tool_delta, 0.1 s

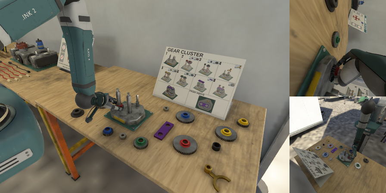R -140 480 676, 69 66 30, -40 0 92, 20, tips 15 23 124, 16 71 125, 6 45 63. Base. Camera 529, -1 53 85, 100 2 0

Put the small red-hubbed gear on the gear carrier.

R500500499500500500486t500502499i500498500m500500501
